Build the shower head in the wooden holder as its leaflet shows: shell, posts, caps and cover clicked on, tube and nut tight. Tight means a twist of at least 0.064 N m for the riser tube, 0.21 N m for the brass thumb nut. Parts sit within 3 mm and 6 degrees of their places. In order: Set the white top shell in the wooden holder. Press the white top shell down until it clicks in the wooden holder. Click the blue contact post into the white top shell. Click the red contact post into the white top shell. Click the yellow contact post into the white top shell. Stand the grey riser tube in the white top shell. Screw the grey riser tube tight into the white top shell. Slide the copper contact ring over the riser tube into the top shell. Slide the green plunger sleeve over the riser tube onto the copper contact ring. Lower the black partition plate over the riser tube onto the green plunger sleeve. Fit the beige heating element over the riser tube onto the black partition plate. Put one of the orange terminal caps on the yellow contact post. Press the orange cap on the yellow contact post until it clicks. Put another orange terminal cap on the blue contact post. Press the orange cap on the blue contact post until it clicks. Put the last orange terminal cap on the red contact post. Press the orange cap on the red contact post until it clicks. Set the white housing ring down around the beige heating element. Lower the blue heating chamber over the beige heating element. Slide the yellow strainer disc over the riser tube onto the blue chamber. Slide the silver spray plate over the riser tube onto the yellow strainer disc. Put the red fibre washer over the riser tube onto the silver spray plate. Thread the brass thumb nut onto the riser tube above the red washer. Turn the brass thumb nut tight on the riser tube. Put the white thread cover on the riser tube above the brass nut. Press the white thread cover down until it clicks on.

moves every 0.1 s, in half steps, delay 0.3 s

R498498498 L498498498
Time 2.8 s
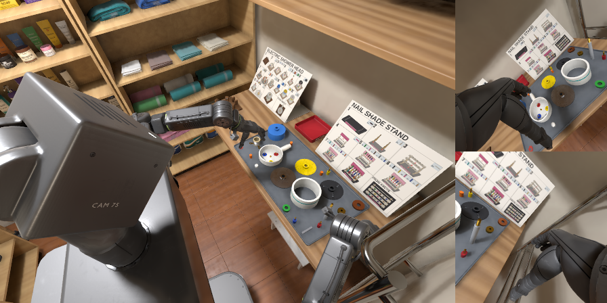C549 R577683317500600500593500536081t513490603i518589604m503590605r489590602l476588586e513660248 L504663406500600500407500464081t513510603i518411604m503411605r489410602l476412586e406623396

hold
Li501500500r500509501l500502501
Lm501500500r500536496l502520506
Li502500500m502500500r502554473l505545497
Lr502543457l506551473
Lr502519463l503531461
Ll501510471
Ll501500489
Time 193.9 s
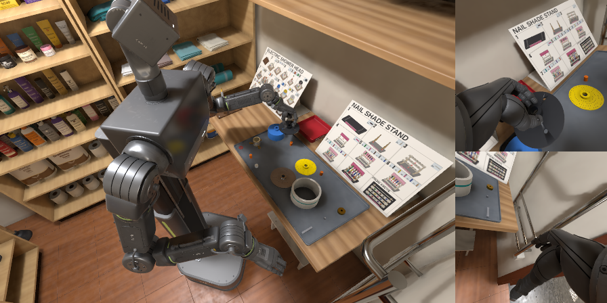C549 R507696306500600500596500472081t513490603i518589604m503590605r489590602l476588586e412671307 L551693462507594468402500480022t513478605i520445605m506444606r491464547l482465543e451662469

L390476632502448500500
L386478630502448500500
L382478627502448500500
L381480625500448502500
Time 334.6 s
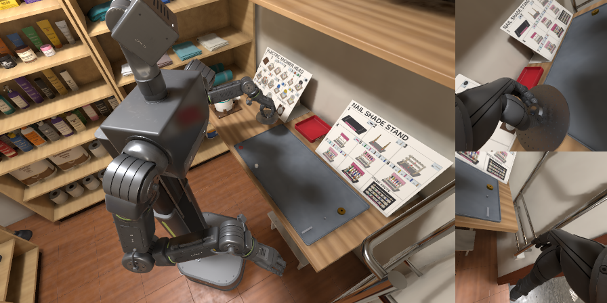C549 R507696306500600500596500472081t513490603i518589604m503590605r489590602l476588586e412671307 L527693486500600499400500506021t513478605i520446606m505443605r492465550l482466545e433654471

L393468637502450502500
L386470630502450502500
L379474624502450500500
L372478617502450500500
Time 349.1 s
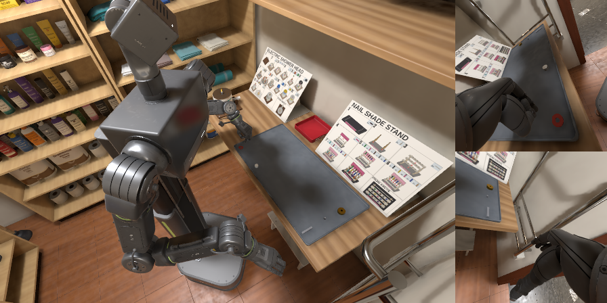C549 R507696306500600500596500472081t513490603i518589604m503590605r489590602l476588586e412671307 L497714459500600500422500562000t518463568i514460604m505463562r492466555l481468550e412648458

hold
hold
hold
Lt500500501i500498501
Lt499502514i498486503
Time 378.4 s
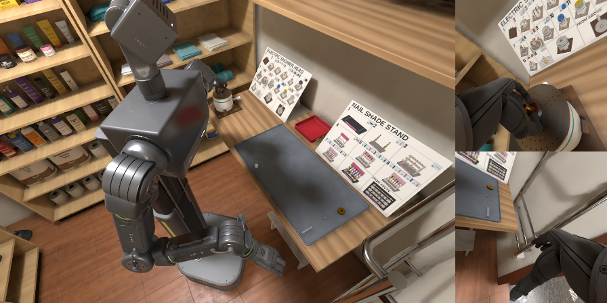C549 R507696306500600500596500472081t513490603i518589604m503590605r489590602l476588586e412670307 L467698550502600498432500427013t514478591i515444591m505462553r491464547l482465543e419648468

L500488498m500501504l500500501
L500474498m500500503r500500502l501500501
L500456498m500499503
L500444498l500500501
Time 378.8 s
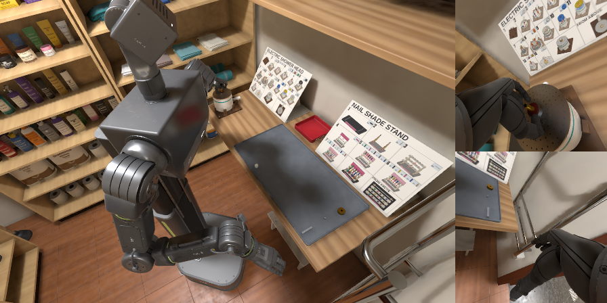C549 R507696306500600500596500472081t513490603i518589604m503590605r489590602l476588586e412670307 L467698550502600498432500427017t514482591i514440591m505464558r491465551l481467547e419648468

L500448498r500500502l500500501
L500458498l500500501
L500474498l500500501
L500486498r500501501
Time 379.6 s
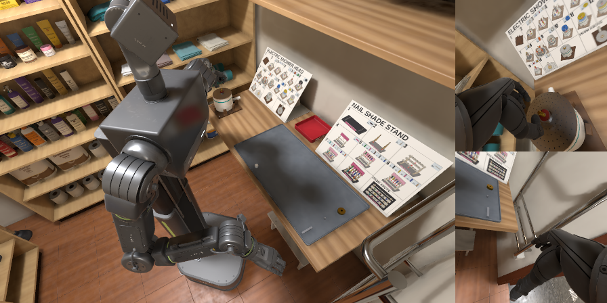C549 R507696306500600500596500472081t513490603i518589604m503590605r489590602l476588586e412671307 L467687550502600498432500427017t514482591i514440591m505464562r491465554l481467549e416644469

Li499498502
Lt500505507i500492509m500499510
Lt500515512i501482513m499489528
Lt500524512i503476510m499465539
Lt500523505i506481503m500454531
Lt499514500i505490500m501462515
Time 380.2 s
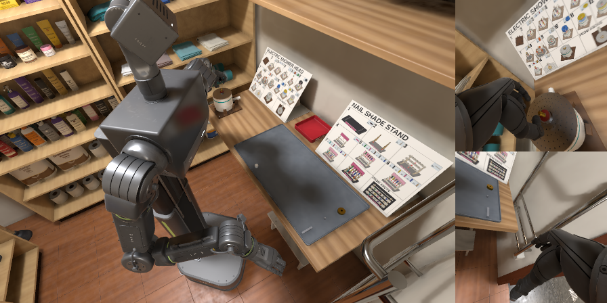C549 R507696306500600500596500472081t513490603i518589604m503590605r489590602l476588586e412670307 L467687550502600498432500427028t514487598i514431601m505463575r491467556l482467550e416644469

Lt499506499m501476502
Li501499500
Lt499501500
hold
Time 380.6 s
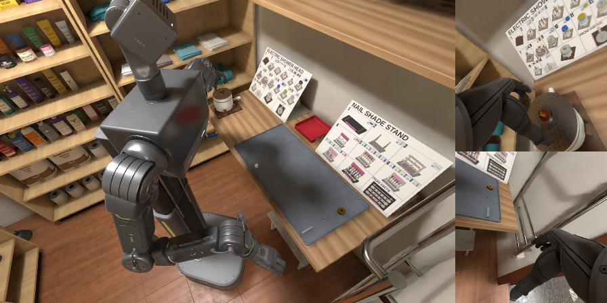C549 R507696306500600500596500472081t513490603i518589604m503590605r489590602l476588586e412670307 L467687550502600498432500427081t513510603i520411604m505415606r491467556l482467550e416644469

L507492493500504500500
L519482483500508500500
L542474466500516500500
L567474446500524500500
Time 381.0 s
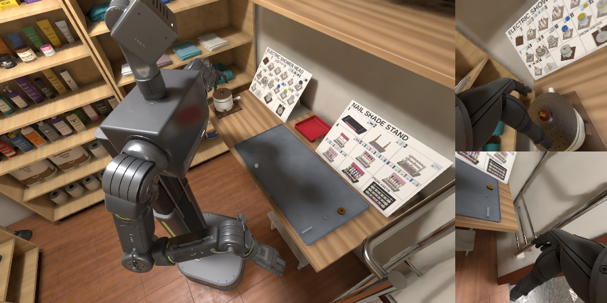C549 R507696306500600500596500472081t513490603i518589604m503590605r489590602l476588586e412671307 L467686550502600498432500427081t513511603i520413605m505410605r491467556l482467550e416644469

L593478424500532500500t500494501i500505500m500506500
L615486405500540500500t500488501i500511500m500511500
L627494391500546500500t500487501i500510500m500512500
L632500383500548500500i500506499m500512500
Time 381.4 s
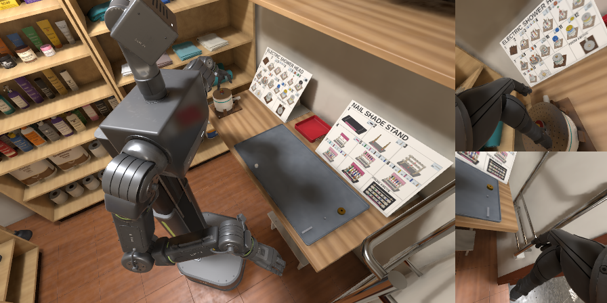C549 R507696306500600500596500472081t513490603i518589604m503590605r489590602l476588586e412671307 L477683542502600498423500436081t513510603i520414605m505411605r491467556l482467550e416644469

L631504379500546500500i500507499m500512500
L628506375500544500500t500496499i500510500m500512500
L624508372500544500500t500491500i500510500m500505500
L622510370500542498500t500490500i500505500m500505500
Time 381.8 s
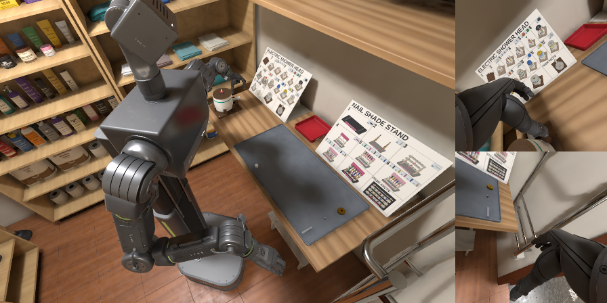C549 R507696306500600500596500472081t513490603i518589604m503590605r489590602l476588586e412671307 L495682527500600498411500455059t513496605i520425606m505425605r491467556l482467550e418645469

L619512367500542498500t500499500i500501500m500502500
L617514365500540498500t500496499i500504499m500506499r500499498l500500499
L613516362500538498500i500501500m500501500r500499500l500500501e579532513
L610516360500536500500i500502500m500502500l500501500e586534508
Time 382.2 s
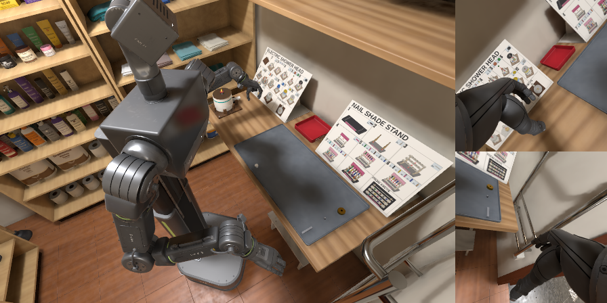C549 R507696306500600500596500472081t513490603i518589604m503590605r489590602l476588586e412671307 L516684506500600499402500478041t513488605i520435606m505435605r491467556l482467550e425649472

L606518357500534500500t500499500i500499500m500498500r500500501l500500501
L602518354500534498500
L598520354500532498500
L593520351498530498500
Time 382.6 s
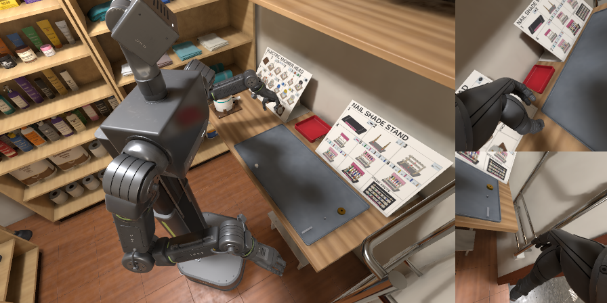C549 R507696306500600500596500472081t513490603i518589604m503590605r489590602l476588586e412671307 L535687483499600499400499500036t513485604i520437605m505437605r491466556l482467550e438654474

L589522348498528498500
L585522348500526498500
L582522345500524498500
L578524342500522498500e601532425
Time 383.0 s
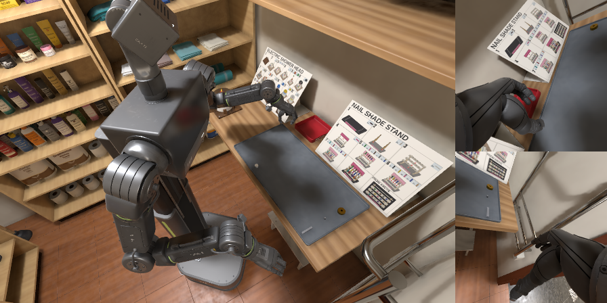C549 R507696306500600500596500472081t513490603i518589604m503590605r489590602l476588586e412671307 L553691455499600500402499519037t513486604i520436605m505436605r491466556l482467550e459660472

L574524340500520498500
L571526337498520498500
L567526337500518498500
L563528336500516498500
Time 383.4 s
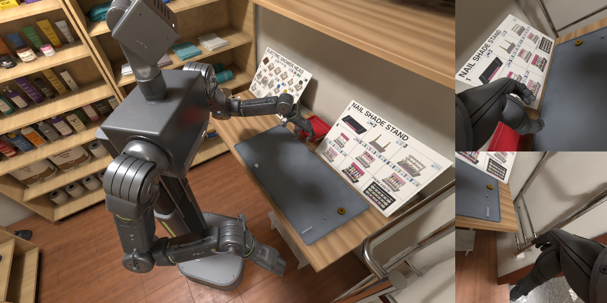C549 R507696306500600500596500472081t513490603i518589604m503590605r489590602l476588586e412671307 L567696430499600500405499532037t513486604i520436605m505436605r491466556l482467550e476665461

L559528335500514498500
L555530335498512498500
L551532332498512498500e574480390
L547536331498510498500e584462404
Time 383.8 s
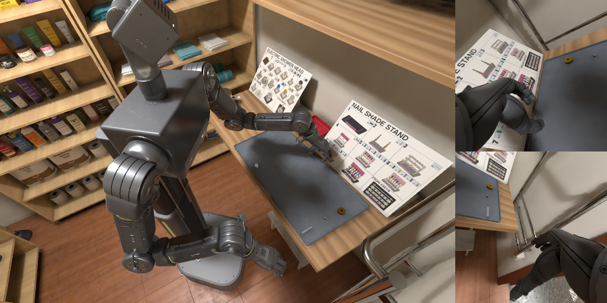C549 R507696306500600500596500472081t513490603i518589604m503590605r489590602l476588586e412671307 L578701403499600501409499541037t513486604i520436605m505436605r491466556l482467550e491667444

L542538341501508496500e587448415
L537540358e573446408
L528538387
L519536418498502498500
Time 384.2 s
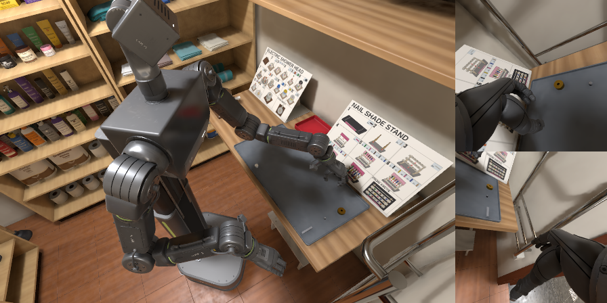C549 R507696306500600500596500472081t513490603i518589604m503590605r489590602l476588586e412671307 L586707378499600500411499546037t513485604i520436605m505436605r491466556l482467550e500664430

L508526449
hold
L499506492
hold
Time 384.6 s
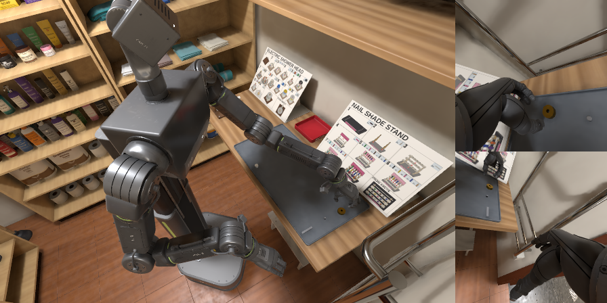C549 R507696306500600500596500472081t513490603i518589604m503590605r489590602l476588586e411670307 L591714359500600500412500547037t513485604i520436605m505436605r491466556l482467550e511655414

hold
hold
hold
hold
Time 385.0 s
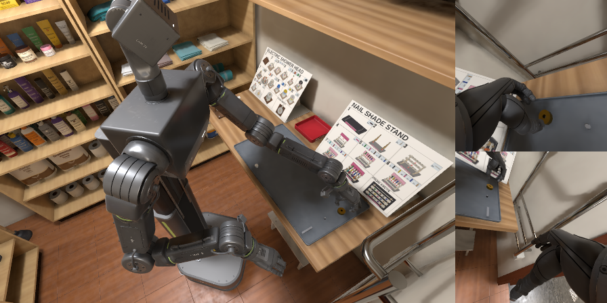C549 R507696306500600500596500472081t513490603i518589604m503590605r489590602l476588586e411670307 L591715357500600500412500547037t513485604i520436605m505436605r491466556l482467550e511655412

hold
hold
L497498506
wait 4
L499516504
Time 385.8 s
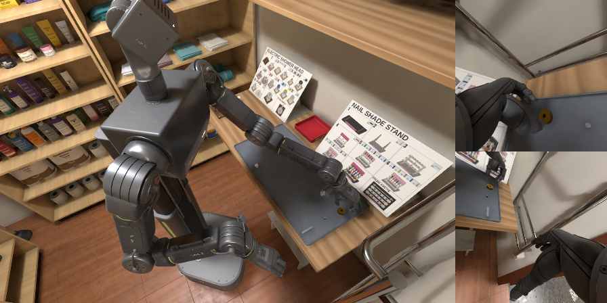C549 R507696306500600500596500472081t513490603i518589604m503590605r489590602l476588586e411670307 L591715358500600500412500547037t513485604i520436605m505436605r491466556l482467550e511655413

L501534506
L501548506
L499552504
L500542502
L498532502
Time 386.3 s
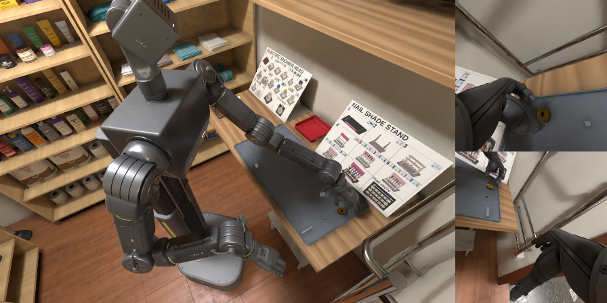C549 R507696306500600500596500472081t513490603i518589604m503590605r489590602l476588586e411670307 L591719358500600500412500547037t513485604i520436605m505436605r491466556l482467550e512654412

hold
hold
hold
Lt500497500i500502500m500502500
